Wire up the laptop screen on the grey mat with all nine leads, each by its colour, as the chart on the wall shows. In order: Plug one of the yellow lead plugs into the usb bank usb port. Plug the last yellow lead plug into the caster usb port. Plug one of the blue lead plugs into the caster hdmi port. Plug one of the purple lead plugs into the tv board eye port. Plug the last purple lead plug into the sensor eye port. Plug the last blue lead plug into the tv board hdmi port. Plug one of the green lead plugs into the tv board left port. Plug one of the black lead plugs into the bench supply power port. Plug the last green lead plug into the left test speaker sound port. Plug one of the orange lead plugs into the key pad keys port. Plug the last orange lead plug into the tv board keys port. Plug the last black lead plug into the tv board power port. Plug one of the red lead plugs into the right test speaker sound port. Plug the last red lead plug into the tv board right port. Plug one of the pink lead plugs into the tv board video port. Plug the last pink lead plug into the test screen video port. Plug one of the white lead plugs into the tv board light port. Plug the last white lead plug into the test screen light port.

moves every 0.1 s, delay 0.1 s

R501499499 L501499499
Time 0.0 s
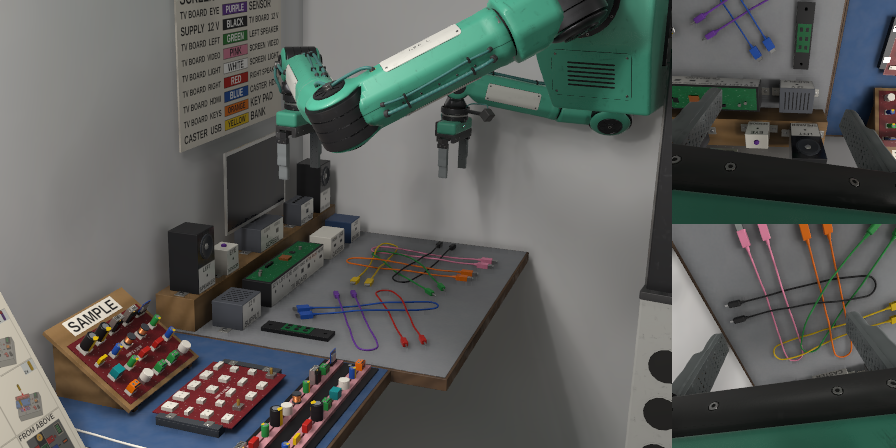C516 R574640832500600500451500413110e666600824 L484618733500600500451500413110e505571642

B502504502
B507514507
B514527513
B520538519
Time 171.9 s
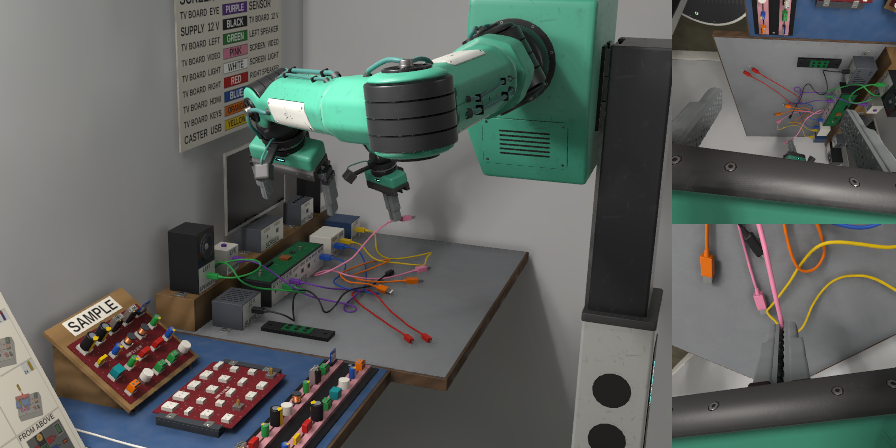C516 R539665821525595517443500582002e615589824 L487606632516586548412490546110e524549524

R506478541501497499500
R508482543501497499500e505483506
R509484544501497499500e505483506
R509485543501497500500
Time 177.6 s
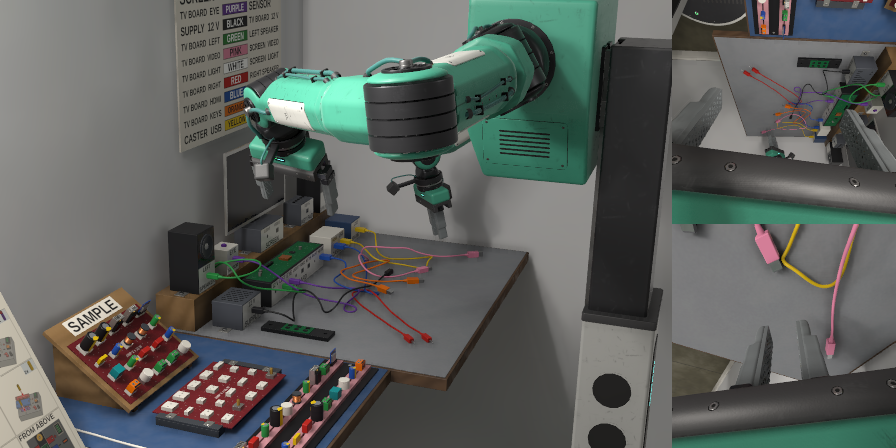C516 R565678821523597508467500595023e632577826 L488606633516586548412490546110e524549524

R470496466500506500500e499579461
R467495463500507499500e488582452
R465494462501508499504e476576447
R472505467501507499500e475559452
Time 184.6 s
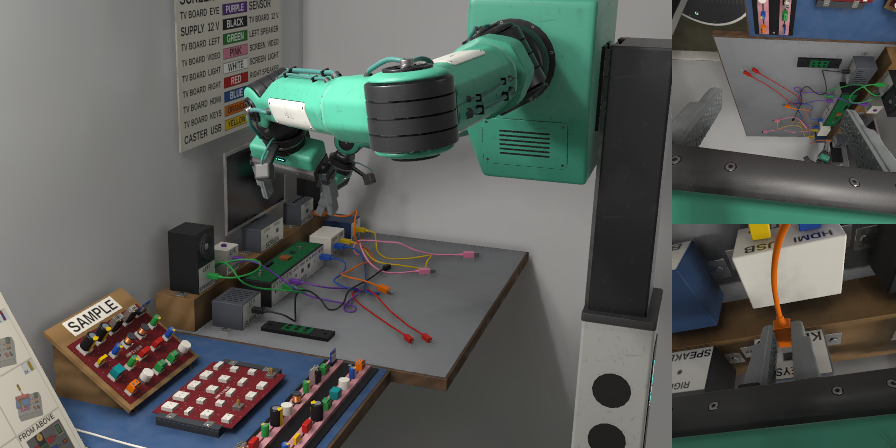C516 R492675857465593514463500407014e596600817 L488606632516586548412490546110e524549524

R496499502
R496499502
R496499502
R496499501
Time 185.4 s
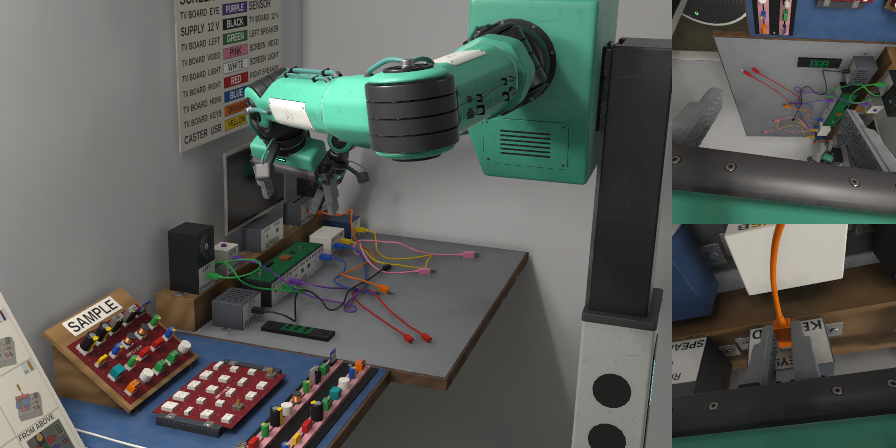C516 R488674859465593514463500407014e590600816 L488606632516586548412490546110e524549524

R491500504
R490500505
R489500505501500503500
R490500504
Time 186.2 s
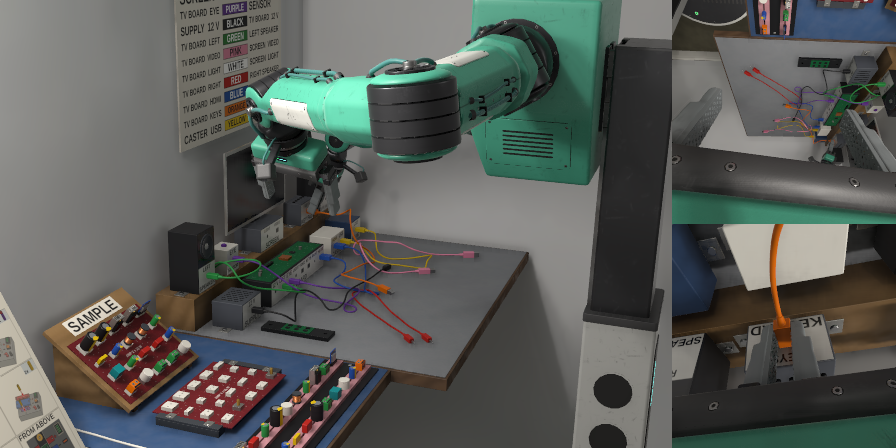C516 R487674860466593514464500407014e587600815 L488606632516586549412490546110e523549524

R501500500500500501510
R501500500500500500507
R501500499
hold
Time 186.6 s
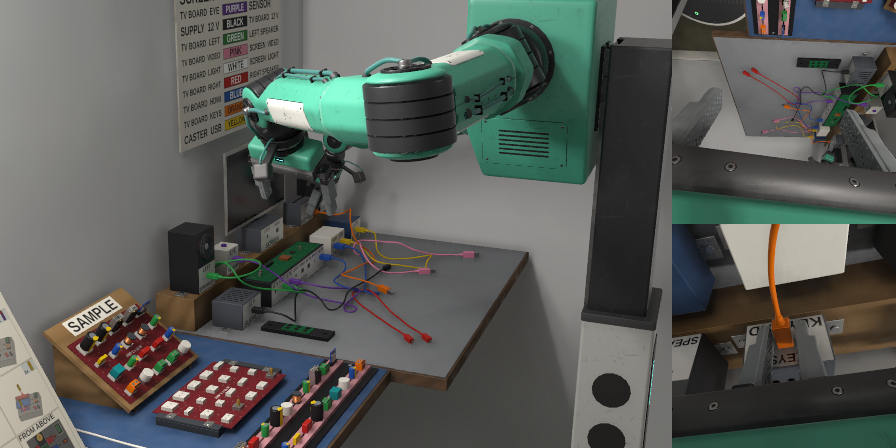C516 R486675860467593513464500407021e588600816 L487606633516586548412491546110e524549524

R505495499500500501500
R509488497
R514481493500498501500e520489511
R519478485500489501500
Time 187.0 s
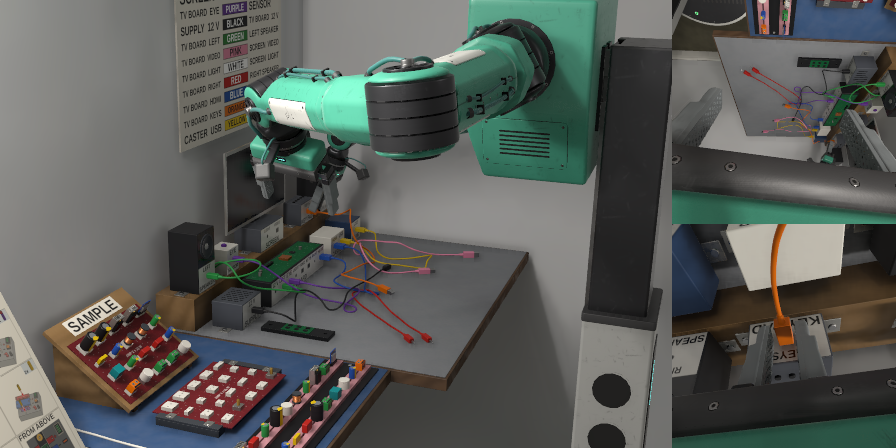C516 R489671859466593514464500407021e591600817 L488606632516586548412490546110e524549524

R522479475500479501500
R518487470500472501500
R513496469499468501503
R510501469499466502500
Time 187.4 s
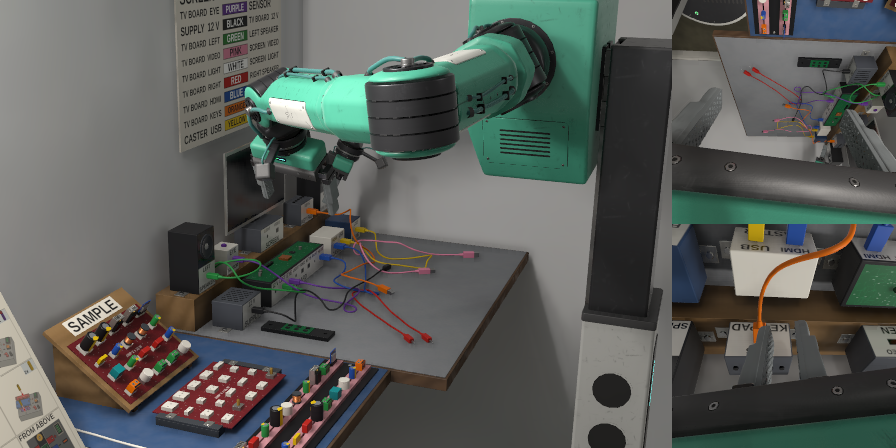C516 R497665848462592502496501400022e605594822 L488606632516586548412490546110e524549524

R510501469499466502500
R511502469499467502500
R512501469499466502500
R513501469499466501500
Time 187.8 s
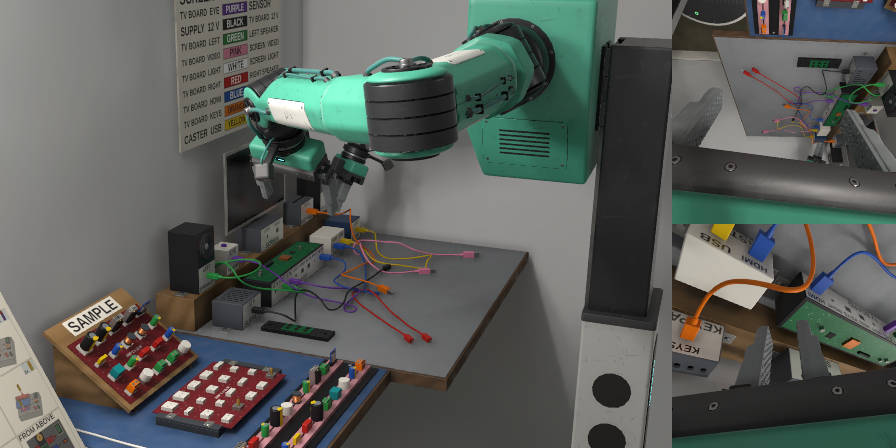C516 R501666835463591482545500411024e609593822 L488606633516586548412490546110e524549524

R513500469499466501503
R513500470498467501500
R513501470498467501500
R514502470498466501500
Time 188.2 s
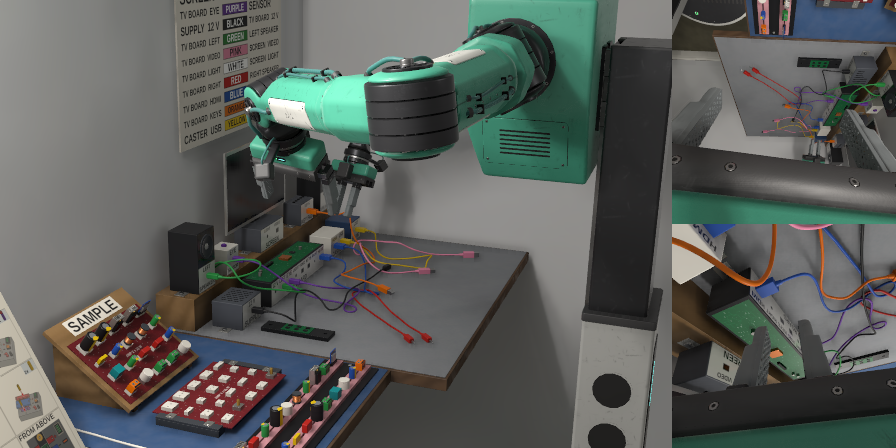C516 R506666821476590464583500445027e608594821 L488606632516586548412490546110e524549524

R514502471498466500500e489502498
R515501472498467500500e486501499
R514500472498467500500
R515501472498466500500
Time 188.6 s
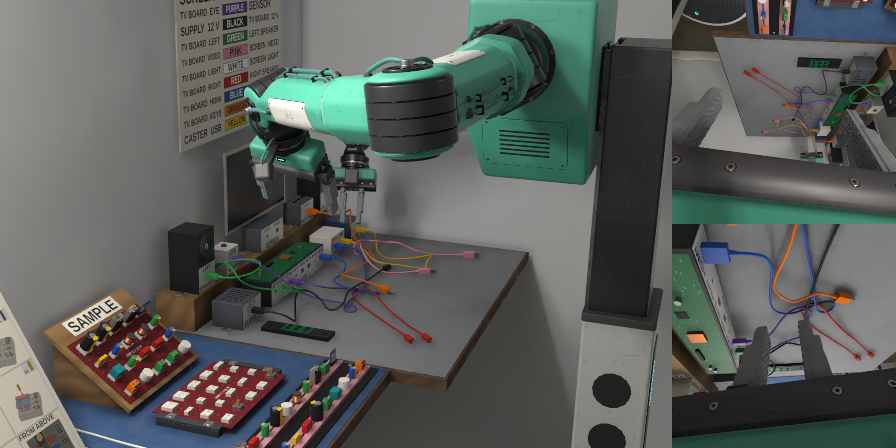C516 R512667809497589454600500493027e604595821 L488606632516586548412490546110e524549524

R515501473498467500503
R515501473499467500500
R515501473499466499500
R516505474498467499500
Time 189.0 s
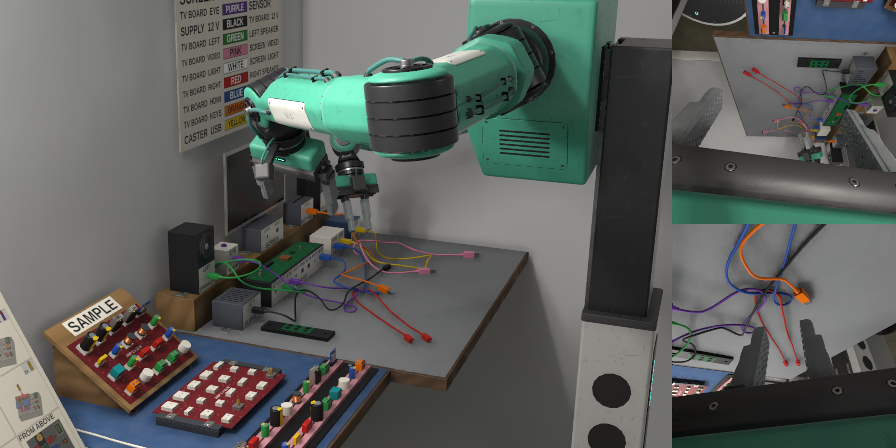C516 R518668797520588457590500543030e598597819 L488606632516586548412490546110e524549524

R516511474498469499500
R516525478499476499500
R516538482500484499500
R514537488500493499500
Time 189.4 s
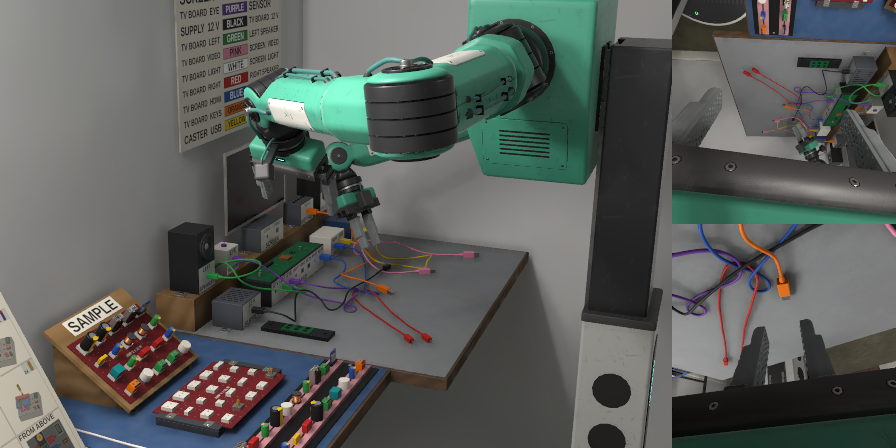C516 R524677786538587468566500576030e593601816 L488606632516586548412490546110e524549524

R509527494500498500500
R504514498
R502504499
hold
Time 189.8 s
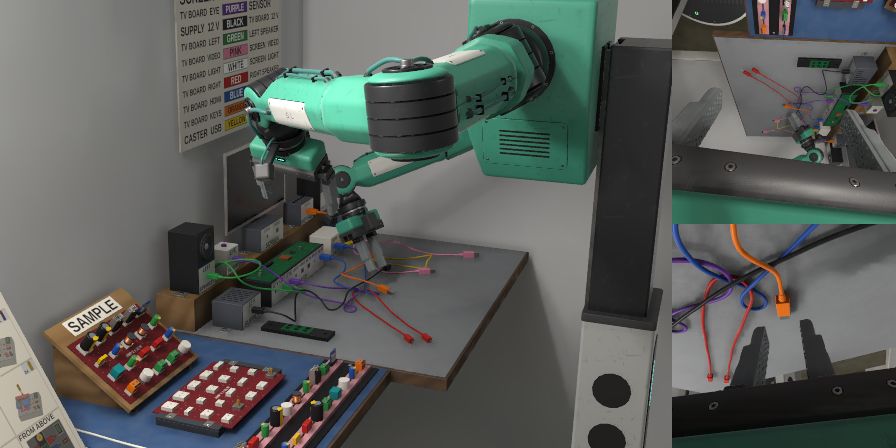C516 R527687784540586469562499578030e592606813 L488606632516586548412490546110e524549524

hold
R505506498502503503497
R509513496504505506494e513499504
R511518496504505506500
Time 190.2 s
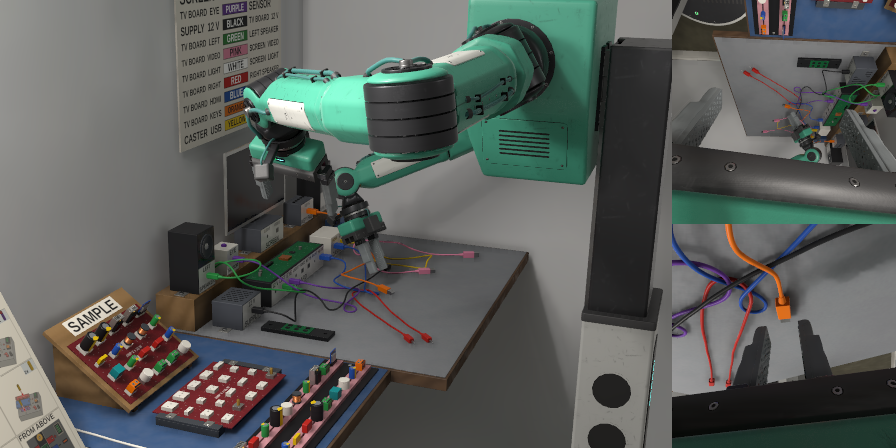C516 R528689783536588470565500576024e594606813 L487606632516586548412490546110e524549524

R510520495504505505500
R507519496
R504514498
R501507500500500501500
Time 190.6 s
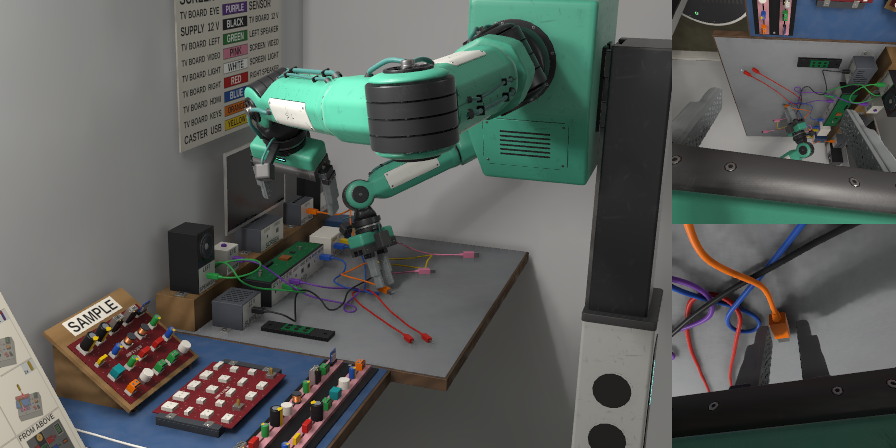C516 R531697781530591472569500573024e599608813 L488606632516586548412490546110e524549524

R501502500
hold
hold
R501500500500500500476
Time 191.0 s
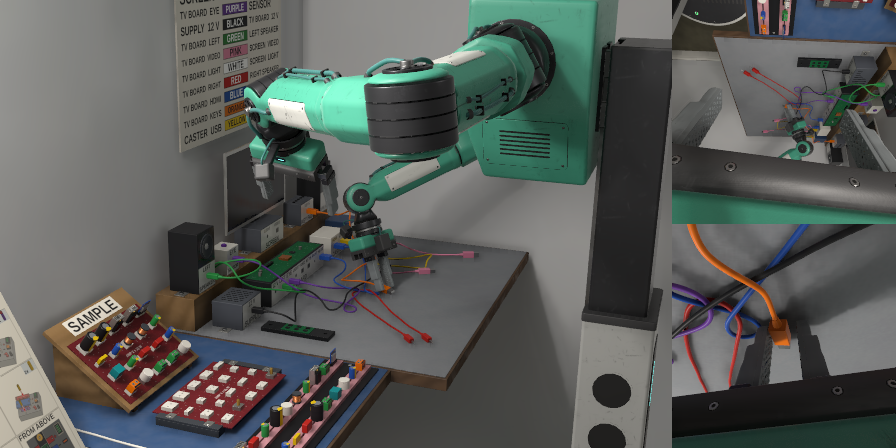C516 R531698781529592472569500573024e599608812 L488606632516586548412490546110e524549524

hold
hold
hold
R501494501500502500500
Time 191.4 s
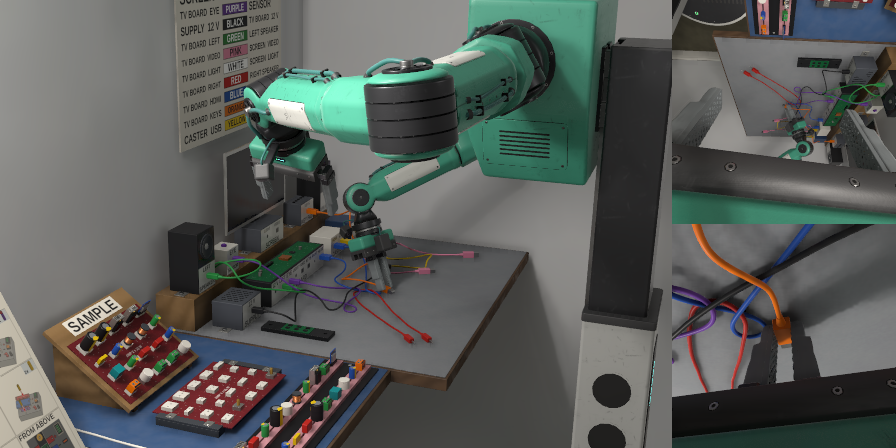C516 R531698781529592472569501573014e599608812 L488606632516586548412490546110e524549524

R501484500500505500500
R499479500500512500500
R497480498499522499500
R496482499498529499500
